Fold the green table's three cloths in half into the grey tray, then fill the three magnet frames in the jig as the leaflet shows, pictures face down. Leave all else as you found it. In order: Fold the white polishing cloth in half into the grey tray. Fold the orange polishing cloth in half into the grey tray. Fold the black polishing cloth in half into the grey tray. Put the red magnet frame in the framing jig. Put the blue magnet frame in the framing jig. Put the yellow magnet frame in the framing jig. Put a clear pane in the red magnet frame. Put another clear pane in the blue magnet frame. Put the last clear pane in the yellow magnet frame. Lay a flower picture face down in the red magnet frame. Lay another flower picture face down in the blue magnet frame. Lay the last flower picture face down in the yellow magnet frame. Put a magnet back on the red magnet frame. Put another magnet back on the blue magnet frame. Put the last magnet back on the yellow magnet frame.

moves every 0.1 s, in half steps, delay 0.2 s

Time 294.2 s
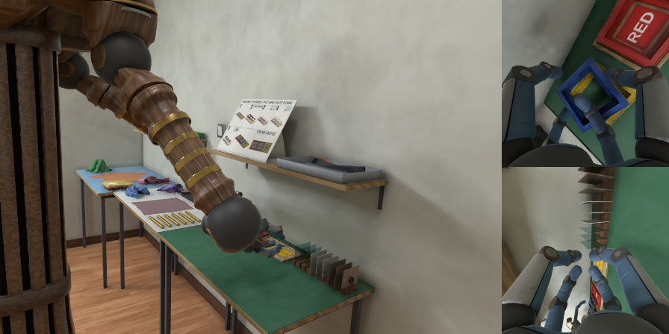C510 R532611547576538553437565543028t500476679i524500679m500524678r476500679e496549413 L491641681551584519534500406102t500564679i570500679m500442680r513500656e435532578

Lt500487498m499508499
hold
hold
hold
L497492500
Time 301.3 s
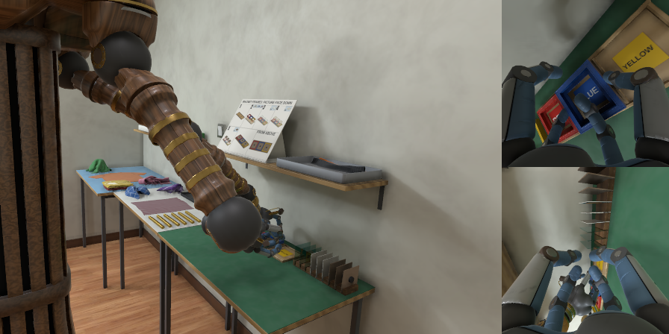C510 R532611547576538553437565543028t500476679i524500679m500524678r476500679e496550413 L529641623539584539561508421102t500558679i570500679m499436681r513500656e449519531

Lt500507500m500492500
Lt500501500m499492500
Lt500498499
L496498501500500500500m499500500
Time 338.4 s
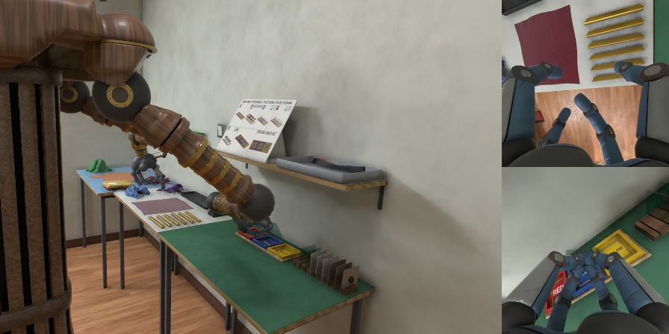C510 R526621611577549541471584455004t500488678i512499678m500511678r488500678e508558489 L372600691511594532594500466123t500583679i570500679m500440679r513500656e437534595

R470500546470490490500
R468500550471490492500
R464502551471492492500
R465502553474492492500
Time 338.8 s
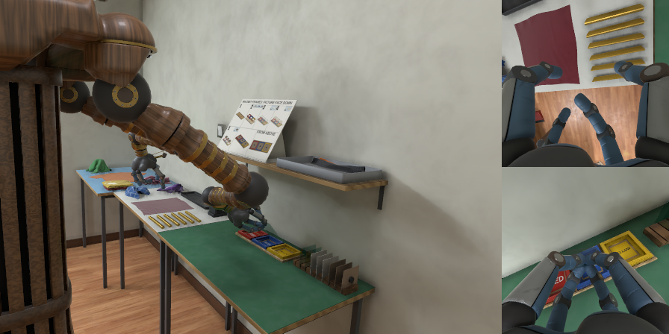C510 R519622621578552535481573434004t500488678i512499678m500511678r488500678e503552505 L372600691511594532594500466123t500583679i570500679m500440679r513500656e437534595

R465506553477492493500
R466508554477492493500i487505493m501484490r518496489
R466510554478492494500
R466512551481492495500
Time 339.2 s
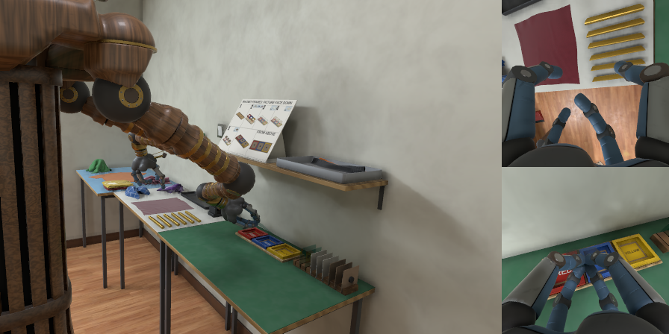C510 R512624633580553529489559420004t500488678i512499678m500511678r488500678e491548523 L372601691511594532594500466123t500583679i570500679m500440679r513500656e437534595

R472516542486494495500
R479516534490496497500
R487514523
R493510513500498500500
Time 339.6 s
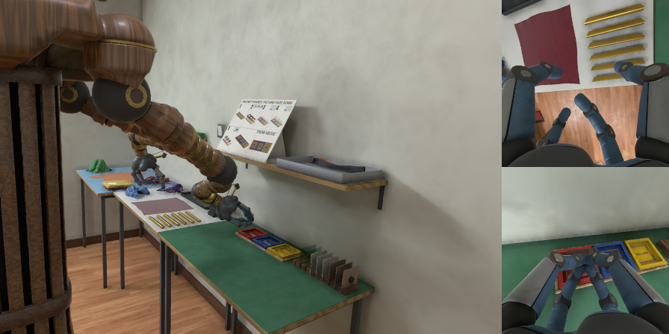C510 R506628644581554525494549413004t500488678i512499678m500511678r488500678e476546535 L372601691512594532594500466123t500583679i570500679m500440679r513500656e437534594

R497504502500498500500
hold
hold
hold
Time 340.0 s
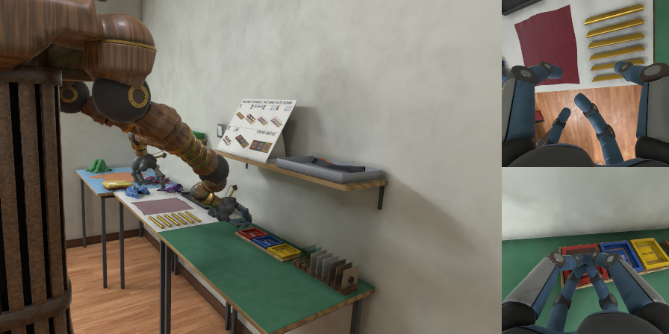C510 R505630646580554525495548413004t500488678i512499678m500511678r488500678e472547537 L372600691512594532594500466123t500583679i570500679m500440679r513500656e437534594

hold
R500498497
R500500497
R500502497502500499500
R502504496503500498500
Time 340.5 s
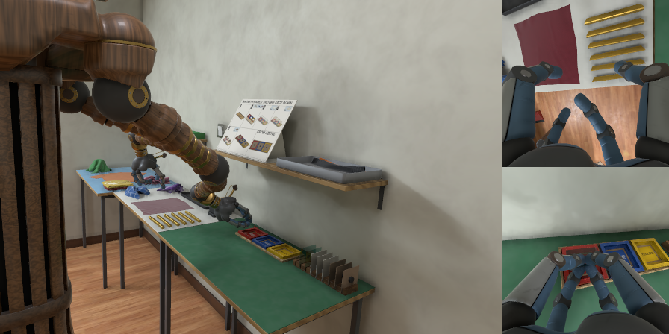C510 R505630646580554525495548413004t500488678i512499678m500511678r488500678e473547537 L372601691512594532594500466123t500583679i570500679m500440679r513500656e437534594

R501506494
R501508494502498499500
R502508496t500511494i488506493r518495488
R500508497502500499500
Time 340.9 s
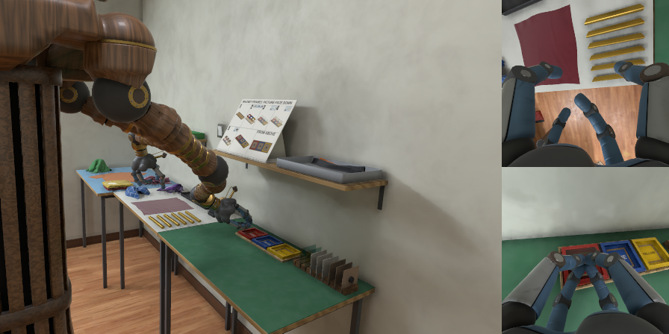C510 R505632646581552527496550413004t500488678i512499678m500511678r488500678e472548536 L372601691512594532594500466123t500583679i570500679m500440679r513500656e437534594

R499508498
R500508497502500499500
R500506497
R503504498502500499500
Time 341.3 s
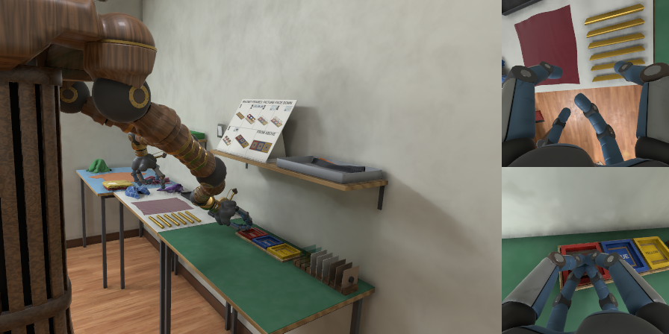C510 R505634646581552527496550414004t500488678i512500678m499511678r488500678e470549537 L372601691512594532594500466123t500583679i570500679m500440679r513500656e437534594

R503502498
hold
R500500497
hold
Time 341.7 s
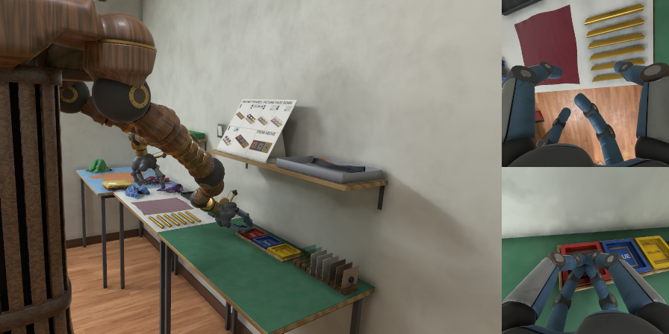C510 R506635646582551527497551414004t500488678i512500678m499511678r488500678e469549537 L372600691512594532594500466123t500583679i570500679m500440679r513500656e437534594

hold
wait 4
R502496496
hold
hold
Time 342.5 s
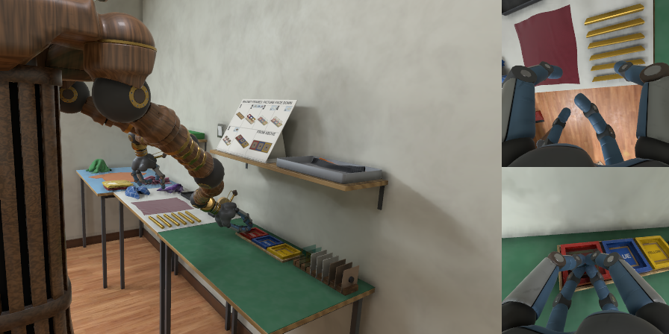C510 R506635646582551527497551414004t500488678i512500678m499511678r488500678e469549537 L372601691512594532594500466123t500583679i570500679m500440679r513500656e437534594

hold
Rt500505497i494503497m501492495r510497494
Rt500501500i499500500m500499500r501500500
R500496497t500499500i501500500m500501500r499500500
Rt500498500i502500500m500501500r499500500
Rt500498499i502500499m501502499r498499499
Rt500497499i503501499m501502499r498499499
Rt500497500i504501500m501503499r497499499
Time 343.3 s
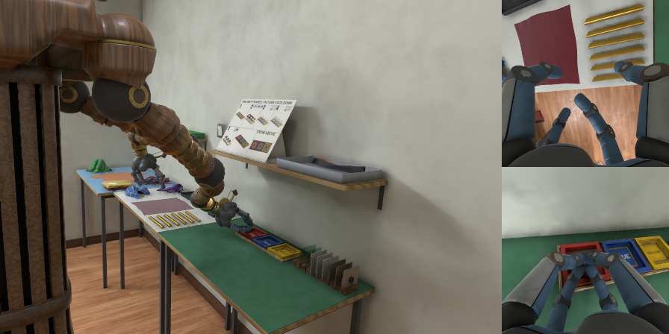C510 R506635646582551527497551414008t500486678i514499678m499514679r486501678e469549537 L372600691512594532594500466123t500583679i570500679m500440679r513500656e437534594

Ri503501500
Rr499500500
R500494497
R502492499
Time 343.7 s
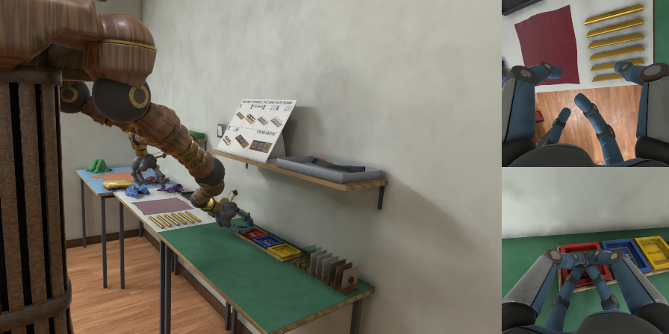C510 R506635646582551527497551414014t500483678i517500678m500516678r483500677e469549537 L372601691512594532594500466123t500583679i570500679m500440679r513500656e437534594

R502492499
R500492497t500501500
R499490496
hold
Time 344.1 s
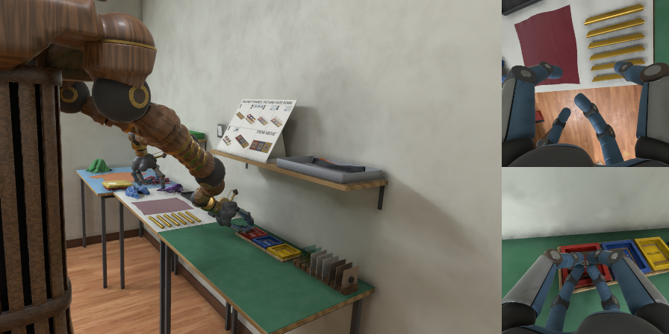C510 R506634646582551527497551414015t500483678i517500678m500517678r483500677e470549537 L372601691512594532594500466123t500583679i570500679m500440679r513500656e437534594

R498494494
R496494495
hold
R498496497
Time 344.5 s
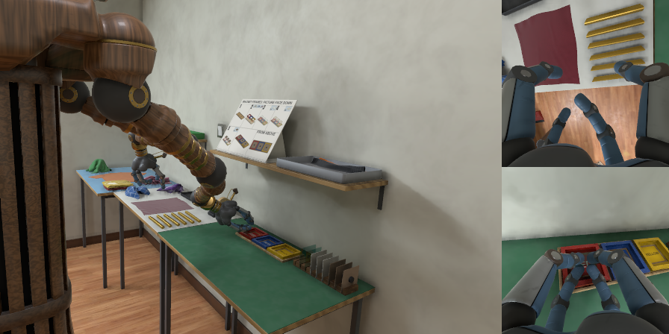C510 R506633646582551527497551414014t500484678i517500678m500517678r483500677e471549536 L372601691512594532594500466123t500583679i570500679m500440679r513500656e437534594

hold
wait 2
R499496496
R498496494
R496494495
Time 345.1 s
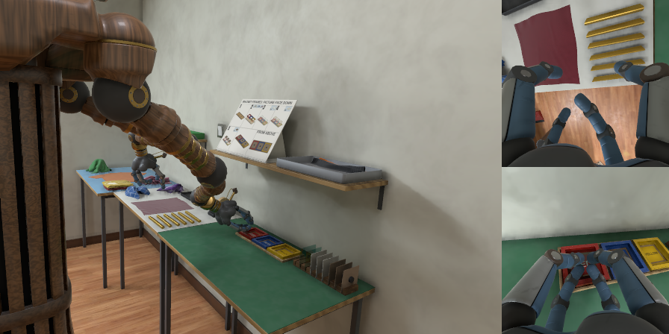C510 R506633646582551527497551414014t500484678i517500678m500517678r483500677e471549536 L372601691512594532594500466123t500583679i570500679m500440679r513500656e437534594

R495494494
R494494492
R493496491
R494500492
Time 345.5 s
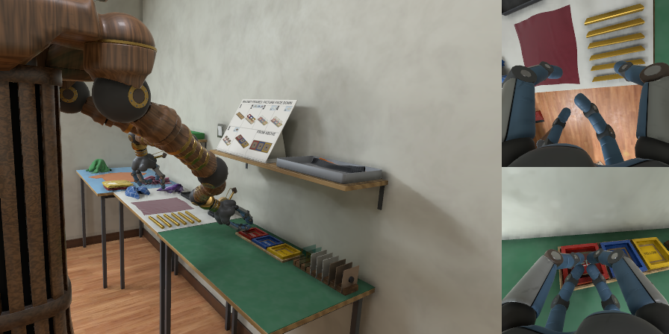C510 R505632645582551527497551414014t500484678i517500678m500517678r483500677e472549536 L372601691512594532594500466123t500583679i570500679m500440679r513500656e437534594

R495504494
R495506494
R495506494
R498506494
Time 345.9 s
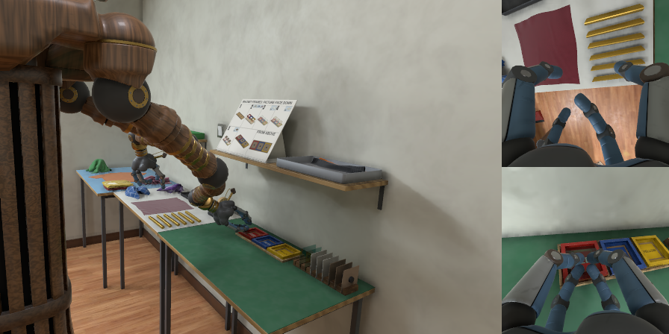C510 R503633644582551527497551414014t500484678i517500678m500517678r483500677e472549535 L372600691512594532594500466123t500583679i570500679m500440679r513500656e437534594

R498508494
R495508494
R495506494
R495504494
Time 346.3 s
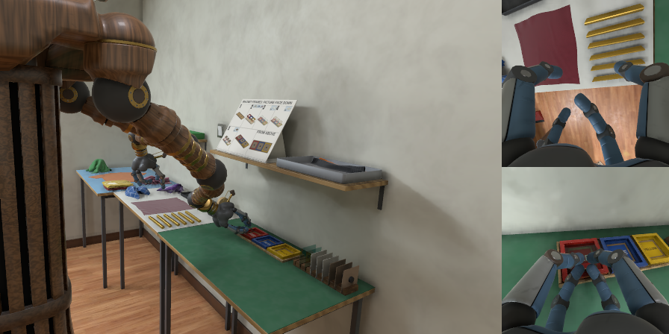C510 R503635643582551527497551414014t500484678i517500678m500517678r483500677e470550535 L372601691512594532594500466123t500583679i570500679m500440679r513500656e437534594

R492504493
R491502492
R491498492
R494496492
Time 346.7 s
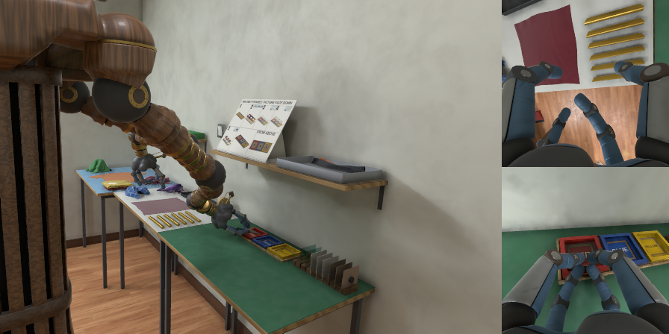C510 R501637643582551527497551414014t500484678i517500678m500517678r483500677e470551535 L372601691512594532594500466123t500583679i570500679m500440679r513500656e437534594

R494496492t500499500m500501501e496494505
R495496494i501500501r499500501
Rt500498501m500501501
Rm500501500r499500501
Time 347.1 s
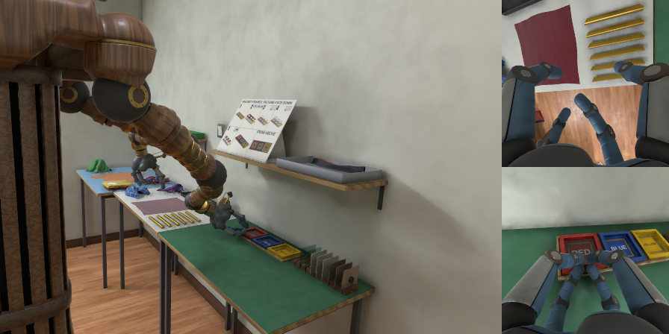C510 R500636642582551527497551414015t500483678i518500678m500518678r483500678e471550535 L372600691512594532594500466123t500583679i570500679m500440679r513500656e437534594

hold
Rr499500500
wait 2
R500490490
R501484482503502500500
R506480472510504503500
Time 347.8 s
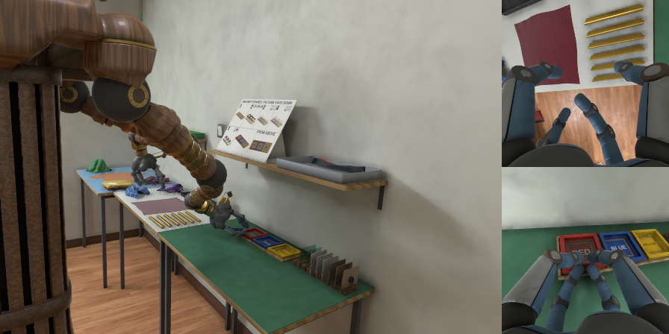C510 R500636641582551527497551414018t500482679i519500679m500519678r481500678e472550534 L372601691512594532594500466123t500583679i570500679m500440679r513500656e437534594

R509480463515506503500
R519482452521508504500
R524486446528510506500
R527488446529512508500
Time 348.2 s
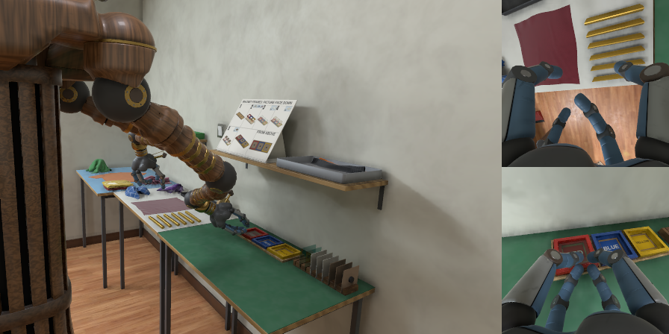C510 R501632635581550529493558419018t500482679i519500679m500519678r481500678e479551529 L372601691512594532594500466123t500583679i570500679m500440679r513500656e437534594

R528490448528512506500
R528494451529512505500
R529496452531512507500
R529496452531510507500
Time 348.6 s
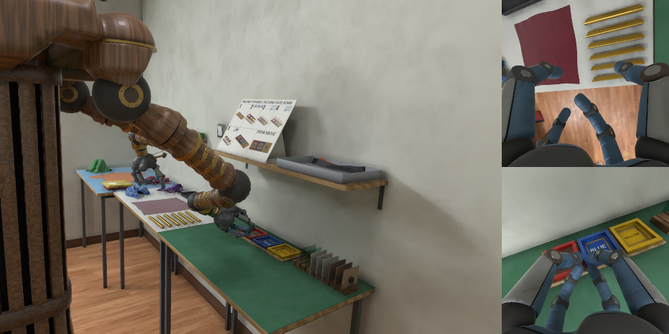C510 R507630624581549533483573434018t500482679i519500679m500519678r481500678e491555516 L372600691512594532594500466123t500583679i570500679m500440679r513500656e437534595

R529496450528510506500
R529496450528512506500
R529498450531512507500
R529498450531512507500e519518442
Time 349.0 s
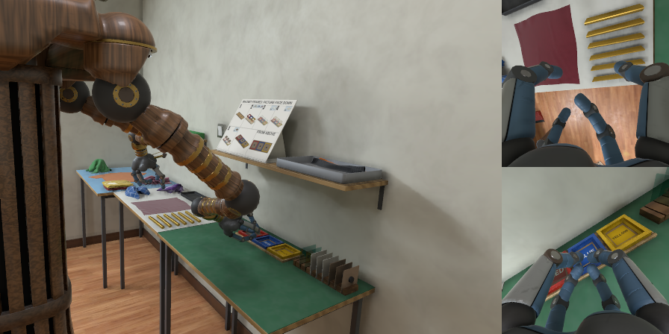C510 R514629613581545537472586457018t500482679i519500679m500519678r481500678e500561498 L372600691512594532594500466123t500583679i570500679m500440679r513500656e437534595

R531500448528512506500
R531502448528512506500
R531502445531510507500
R532500447531510507500
